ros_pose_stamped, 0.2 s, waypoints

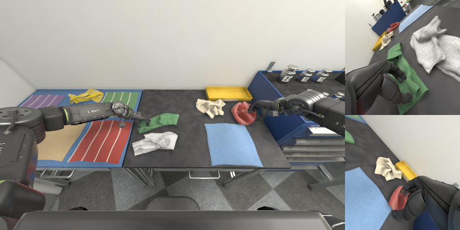R 495 -409 953, 0 0 -100, 98 18 0, 44, tips 13 11 104, 18 67 105, 3 68 105, -11 68 102, -23 70 92. L 532 177 815, 1 -1 -100, -34 94 -1, 32, tips 13 -16 104, 20 -61 105, 5 -61 105, -8 -34 55, -18 -32 50. Base. Head 0 50. Camera 128 -2 1396, 64 0 -77, 0 -100 0
right_pose: {position: {x: 0.4946, y: -0.4091, z: 0.9533}, orientation: {x: 0.641, y: 0.767, z: 0.002, w: 0.000}}
right_gripper: {position: 0.0444}
right_thumb: {thumb_x: 0.0125, thumb_y: 0.0108, thumb_z: 0.1042}
right_index: {index_x: 0.0175, index_y: 0.0674, index_z: 0.1054}
right_middle: {middle_x: 0.0034, middle_y: 0.0681, middle_z: 0.1054}
right_ring: {ring_x: -0.0106, ring_y: 0.0683, ring_z: 0.1021}
right_little: {little_x: -0.0230, little_y: 0.0701, little_z: 0.0918}
left_pose: {position: {x: 0.5318, y: 0.1769, z: 0.8149}, orientation: {x: -0.173, y: 0.985, z: -0.004, w: 0.003}}
left_gripper: {position: 0.0325}
left_thumb: {thumb_x: 0.0127, thumb_y: -0.0157, thumb_z: 0.1042}
left_index: {index_x: 0.0202, index_y: -0.0607, index_z: 0.1052}
left_middle: {middle_x: 0.0054, middle_y: -0.0608, middle_z: 0.1047}
left_ring: {ring_x: -0.0083, ring_y: -0.0336, ring_z: 0.0554}
left_little: {little_x: -0.0178, little_y: -0.0324, little_z: 0.0499}
base: {forward: 0.0000, left: 0.0000, turn_left: 0.000}
head: {pan: -0.001, tilt: 0.874}

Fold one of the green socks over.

right_pose: {position: {x: 0.4958, y: -0.4087, z: 0.9529}, orientation: {x: 0.643, y: 0.766, z: 0.000, w: 0.002}}
right_gripper: {position: 0.0455}
right_thumb: {thumb_x: 0.0127, thumb_y: 0.0105, thumb_z: 0.1042}
right_index: {index_x: 0.0175, index_y: 0.0679, index_z: 0.1055}
right_middle: {middle_x: 0.0034, middle_y: 0.0680, middle_z: 0.1054}
right_ring: {ring_x: -0.0106, ring_y: 0.0690, ring_z: 0.1021}
right_little: {little_x: -0.0228, little_y: 0.0706, little_z: 0.0916}
left_pose: {position: {x: 0.5319, y: 0.1768, z: 0.8088}, orientation: {x: -0.170, y: 0.985, z: -0.005, w: 0.000}}
left_gripper: {position: 0.0176}
left_thumb: {thumb_x: 0.0139, thumb_y: -0.0277, thumb_z: 0.1022}
left_index: {index_x: 0.0195, index_y: -0.0558, index_z: 0.1040}
left_middle: {middle_x: 0.0054, middle_y: -0.0564, middle_z: 0.1040}
left_ring: {ring_x: -0.0083, ring_y: -0.0336, ring_z: 0.0534}
left_little: {little_x: -0.0168, little_y: -0.0324, little_z: 0.0479}
base: {forward: -0.0001, left: 0.0000, turn_left: 0.000}
head: {pan: 0.001, tilt: 0.874}
